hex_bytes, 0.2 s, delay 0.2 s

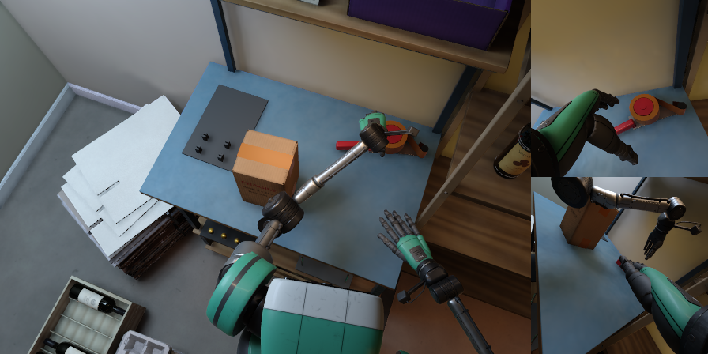R 279 1320 330, -15 93 33, -37 -36 86, 28, tips 56 104 74, 26 141 101, 4 153 102, -17 142 102, -40 123 85. L 259 1256 666, 21 98 0, -1 0 -100, 96, tips 15 12 123, 21 -104 125, 4 -106 125, -12 -107 122, -28 -104 102. Base. Camera 1448, -7 92 39, 100 8 0

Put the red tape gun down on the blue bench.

800800800800800800B4D800800800800800800800800800800800800800800800804802800800800800000800800800800800800800800800800800800800800800800800800
